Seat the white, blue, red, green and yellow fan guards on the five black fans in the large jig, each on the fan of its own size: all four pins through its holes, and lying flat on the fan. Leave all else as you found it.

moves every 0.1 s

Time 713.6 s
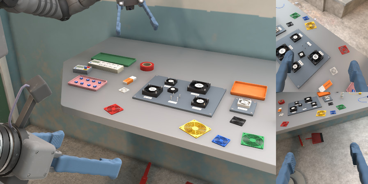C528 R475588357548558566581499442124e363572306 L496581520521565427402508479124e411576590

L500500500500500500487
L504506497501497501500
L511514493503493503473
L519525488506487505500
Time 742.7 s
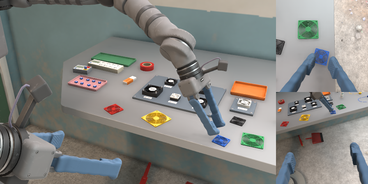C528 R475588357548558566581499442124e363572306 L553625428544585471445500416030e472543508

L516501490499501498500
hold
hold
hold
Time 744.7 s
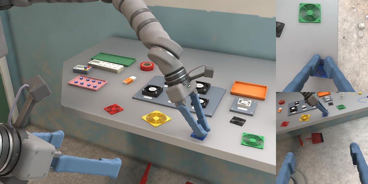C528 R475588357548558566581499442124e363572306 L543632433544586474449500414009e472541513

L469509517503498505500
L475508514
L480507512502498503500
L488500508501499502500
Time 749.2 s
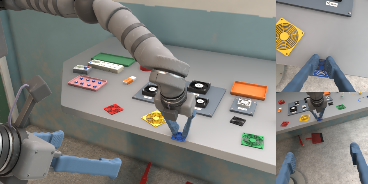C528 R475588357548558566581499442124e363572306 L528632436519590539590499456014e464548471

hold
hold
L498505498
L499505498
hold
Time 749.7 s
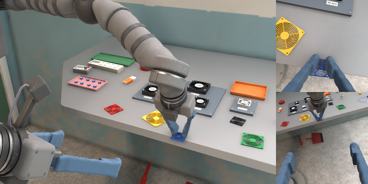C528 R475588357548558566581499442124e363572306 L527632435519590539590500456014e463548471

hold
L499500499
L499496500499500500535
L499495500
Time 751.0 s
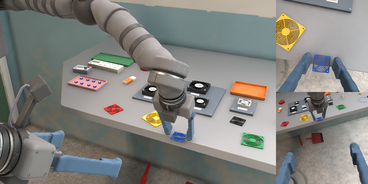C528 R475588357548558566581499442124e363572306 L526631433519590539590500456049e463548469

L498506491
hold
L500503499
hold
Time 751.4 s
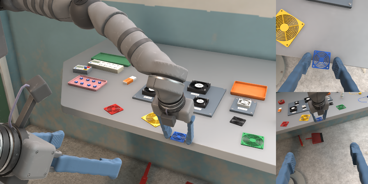C528 R475588357548558566581499442124e363572306 L526633431519590539590500456049e461550466

hold
hold
L500500500500500500481
hold
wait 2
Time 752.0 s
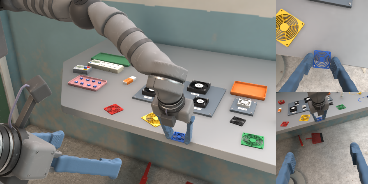C528 R475588357548558566581499442124e363572306 L526633431519590539590500456039e461550466

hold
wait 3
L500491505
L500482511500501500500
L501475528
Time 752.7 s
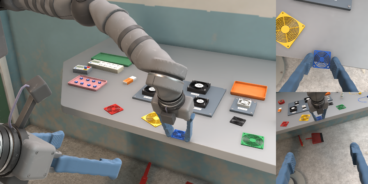C528 R475588357548558566581499442124e363572306 L526630432520590539589500455039e463547469

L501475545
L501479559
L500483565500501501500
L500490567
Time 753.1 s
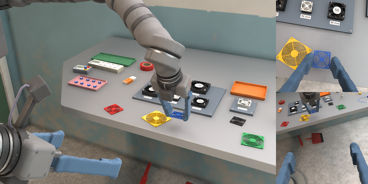C528 R475588357548558566581499442124e363572306 L526623449521590538589499454039e470535489

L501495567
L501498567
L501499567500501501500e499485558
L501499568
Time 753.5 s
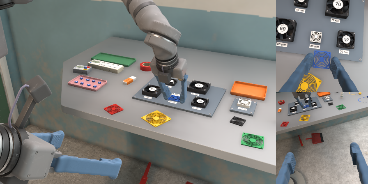C528 R475588357548558566581499442124e363572306 L527621472521590538588499453039e471529511

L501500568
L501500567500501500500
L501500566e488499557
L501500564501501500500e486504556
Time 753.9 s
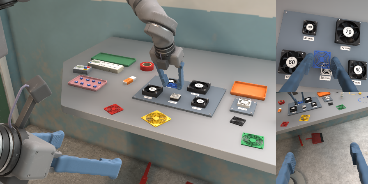C528 R475588357548558566581499442124e363572306 L527621495521590537588499452039e468526531

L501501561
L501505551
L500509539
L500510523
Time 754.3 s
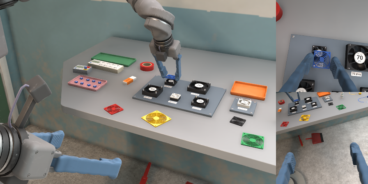C528 R475588357548558566581499442124e363572306 L527623513521590538587500451039e464528546

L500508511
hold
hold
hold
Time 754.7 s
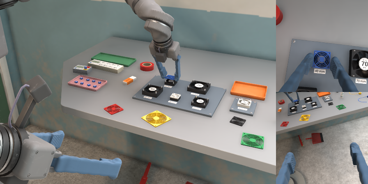C528 R475588357548558566581499442124e363572306 L527625516521590538587500451039e463529547

hold
L500500499503501499500
L500501499506501497500
L500500499508500496500
L501500500508500495500
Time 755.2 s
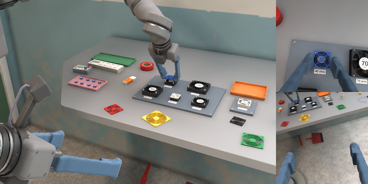C528 R475588357548558566581499442124e363572306 L527625516523588541587500451039e464528545

L501502500506500497500
L500505501
L500506500
L500505500
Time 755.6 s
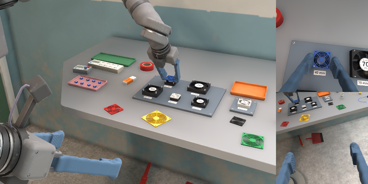C528 R475588357548558566581499442124e363572306 L527626516526584547587501451039e466529542

L500503500
hold
hold
L500501500
L500502500
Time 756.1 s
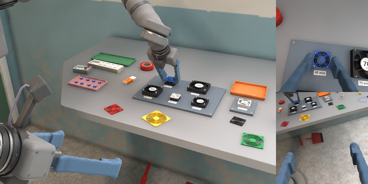C528 R475588357548558566581499442124e363572306 L527627516526584547587501451039e466529542

hold
L500502500
L501501500
L500502500
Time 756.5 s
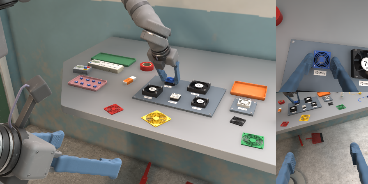C528 R475588357548558566581499442124e363572306 L527627516526584547587501451039e466530542

L500503500
hold
L500502500
L500501500
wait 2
L500501500500500500510
hold
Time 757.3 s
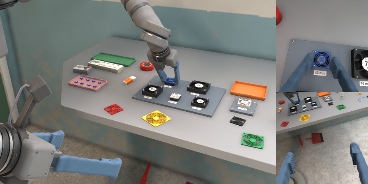C528 R475588357548558566581499442124e363572306 L527628516526584547587500451039e466530542

hold
hold
hold
hold
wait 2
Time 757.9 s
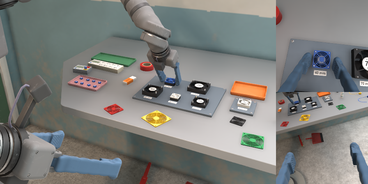C528 R475588357548558566581499442124e363572306 L527628516526584547587500451049e466530542

L500489500499502501500
L498478498498504501500
L486474487497506502500
L471478475497507503496
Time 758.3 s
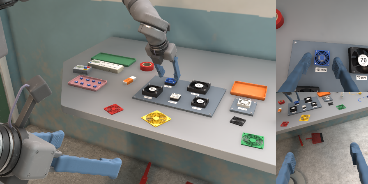C528 R475588357548558566581499442124e363572306 L525622514527586544585500447049e464527544

L458487464497509503500
L452494459496509503494
L449499457496509503500
L449502457496509504497e502494491
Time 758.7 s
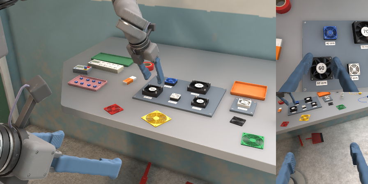C528 R475588357548558566581499442124e363572306 L509620500529588537578500438040e463523545

L448502457496510504500e504494487
L448502457496510504500
L448502457496509504500
L449503457496509504496
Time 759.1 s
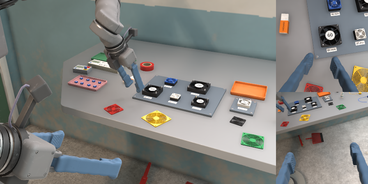C528 R475588357548558566581499442124e363572306 L491620485530591530571500429036e465521540

L452505459496508504500
L457508464497507503500
L468513474
L480515483
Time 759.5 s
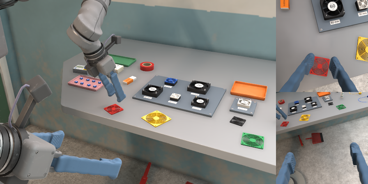C528 R475588357548558566581499442124e363572306 L478623474529592525565500424036e468524532

L490513492
hold
hold
hold
hold
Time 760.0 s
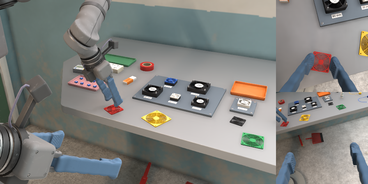C528 R475588357548558566581499442124e363572306 L476626472529592525565500424036e469526529

L505505504500501501488
L509510507500502500500
L510514508500502500500
L508514506500502500500
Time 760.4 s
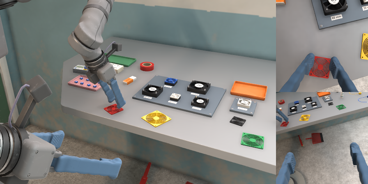C528 R475588357548558566581499442124e363572306 L479629474529593524564500423029e469528531

L504514504
L502513501
L498509497500496499500
L495505492501491499500
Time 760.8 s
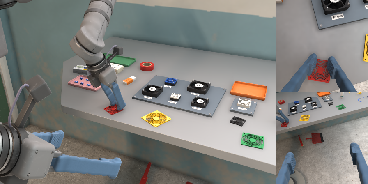C528 R475588357548558566581499442124e363572306 L479632475529592525565500424024e469530531

L491505488502486499500
L489505484502482499500
L487505482502479498500e506509465
L486505482502478498500
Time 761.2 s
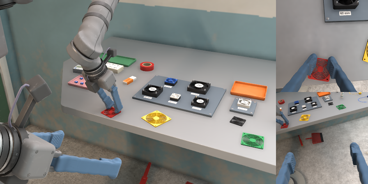C528 R475588357548558566581499442124e363572306 L476632470525591533580500440024e471532522

L486505482503479498500
L487505484503481499500
L490505487502485499500
L492506490501488499500
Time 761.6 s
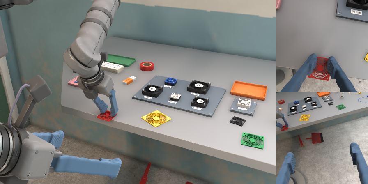C528 R475588357548558566581499442124e363572306 L472631464519589540591500458024e472534512

L495505493500493500500
hold
hold
hold
L499500500
